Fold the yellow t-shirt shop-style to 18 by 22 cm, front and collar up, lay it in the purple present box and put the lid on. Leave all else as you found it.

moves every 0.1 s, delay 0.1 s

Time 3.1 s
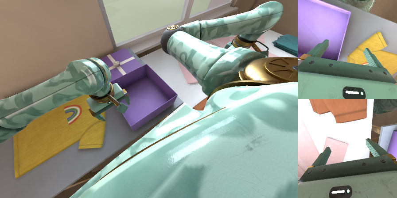C561 R593595345500600500422500438110e523554340 L465601290499600501422500437110e406555250 E461561

hold
E509499
E532495
E565489
E598484
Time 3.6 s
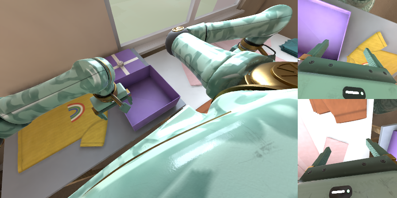C560 R601595338500600500418500443110e531554338 L469601292499600501418500443110e407556257 E465560

E622480
E634479
E630480
E612482
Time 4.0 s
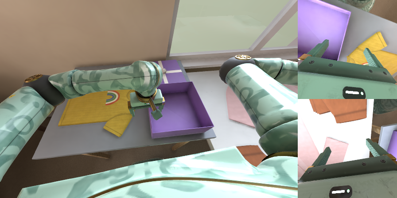C555 R641597273500600500400500491110e579556308 L503603299500600501400500491110e432557298 E495555

E581487
hold
hold
hold
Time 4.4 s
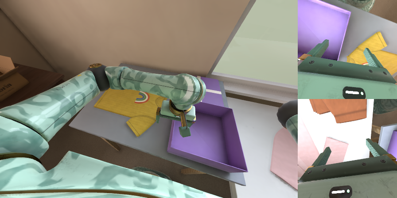C552 R647598223500600500403500525110e601557276 L526604293500600501403500524110e459558317 E514552

hold
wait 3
B500502500
B502510500
R499499500 B505522500
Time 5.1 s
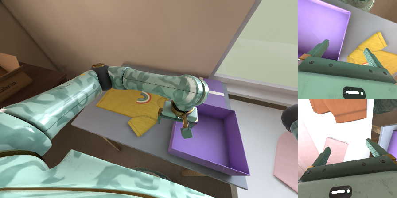C552 R647598221500600500404500526110e601557275 L527604293500600501403500526110e459558317 E515552

L497500501 B508535500
B511546500
B512554500
B513559501
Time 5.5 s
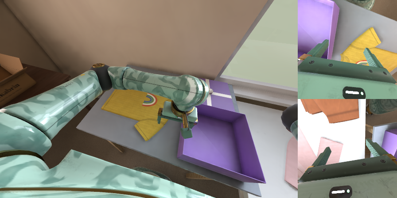C552 R647598222499600500404499526110e601557275 L527604293500600501403500526110e459558317 E515552

B513560501
B513558500
B512553500
B510545500
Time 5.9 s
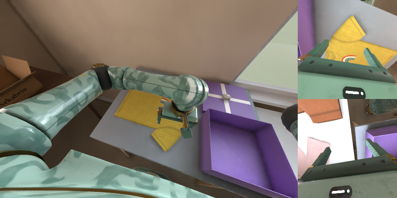C552 R647597221500600500404500526110e602557275 L527604293500600501403500526110e460558317 E515552

B508534500
B505522500
B502510500
hold
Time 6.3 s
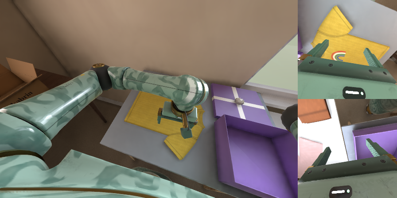C552 R647597221500600500404500526110e602557275 L527604293500600501403500526110e460558317 E515552

hold
hold
hold
L498500502500501500460
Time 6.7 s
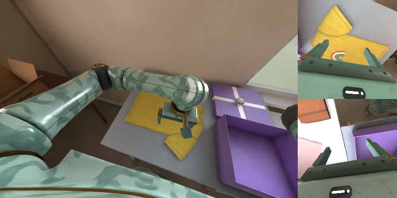C552 R647598221500600500404500526110e601557275 L527604293500600501403500526110e460558317 E515552

L498500504500503500460
L497500506500504500460
L495500509500505500475
L493500513500508500500
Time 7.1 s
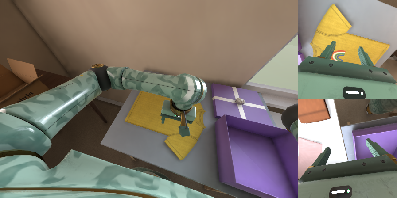C552 R647598221500600500404500526110e601557275 L526604294500600501404500529065e458559317 E515552

L491501516500510500500
L490501519500511500500
L488501522500513500500
L487501525500515500500e483510499
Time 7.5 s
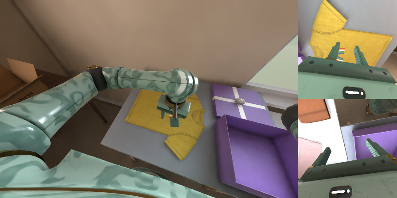C552 R647598221500600500404500526110e602557275 L523604301500600500409500542045e453561318 E515552

L486501528500516500500e484512498
L486502529501516500500
L486502528501516500500
L485501528500517500500
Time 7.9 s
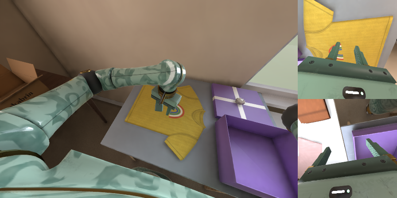C552 R647598221500600500404500526110e602557275 L517605313500600500422500562045e446565317 E515552

L485501528500517500500
L486501528501517500500
L486502529501517500500e492509495
L486502529500516500500e494510495
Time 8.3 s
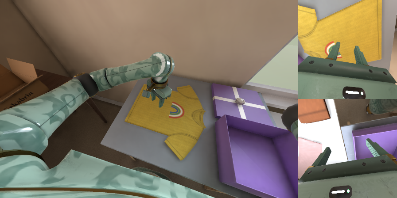C552 R647597221500600500404500526110e602557275 L511605326500600500440500580045e441567316 E515552

L485502528500516500500
L485501528501517500500
L486501528501517500500
L486501528501517500500
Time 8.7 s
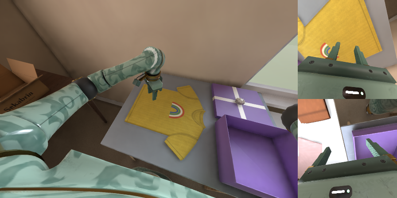C552 R647598221500600500404500526110e602557275 L504606338500600500462500593045e438571314 E515552

L486501528500516500500
L485501529501516500500
L486501529501517500500e506506497
L486501528501517500500
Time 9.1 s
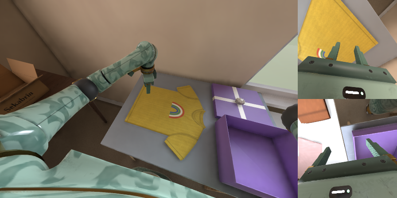C552 R647598221500600500404500526110e602557275 L498607351500600500486500599045e439572314 E515552

L486502527501517500500
L487501526501515500500
L489500524501514500500
L490500521501512500500
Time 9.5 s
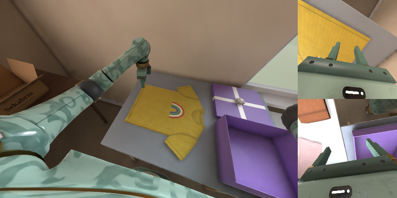C552 R647598221500600500404500526110e602557275 L492608363500600499511501599045e442573314 E515552

L492500518501510500500
L494500514501508500500
L495500510501507500500
L496500507501505500500
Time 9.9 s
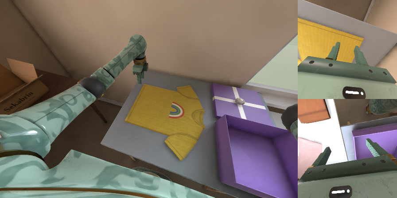C552 R647598221500600500404500526110e602557275 L488608371500600499527501596045e445570315 E515552

L497499506501503500500
hold
L500499500500500500500
hold
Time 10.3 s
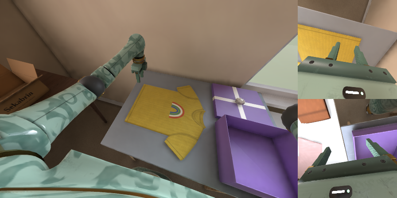C552 R647598221500600500404500526110e602557275 L487608373500600500532500595045e446569315 E515552

hold
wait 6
R501498498499500500500
R502496495497499499500
R503494493496498498500
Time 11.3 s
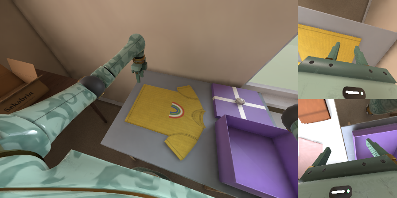C552 R647597221500600499404500526110e602557275 L487608373500600500531500595045e446569315 E515552

R505491491494497497500e499509497
R507488488492497496500e499513496
R508485487490496496500e500514495 L500499499
R508482486488495496500e499514495
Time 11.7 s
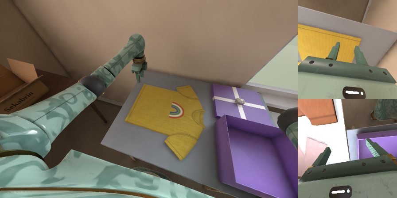C552 R650593217505599488403507522110e601560274 L487608373500600500531500595045e446569315 E515552

R509479486486494495500e499516494
R510476486484494494500e498519493
R511472488482493494500e498521491
R511469491480491494500e498523489
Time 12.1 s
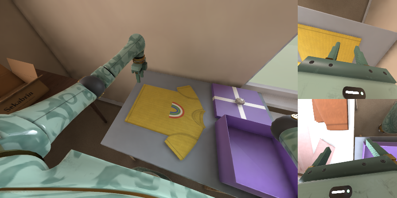C552 R654583211514594468402518510110e601567271 L487608373500600500531500595045e446569315 E515552

R510466494479490494500e497525487
R509464499477489494500e496525485
R508463506475488494500e495527483
R507463513473487495500e495529481
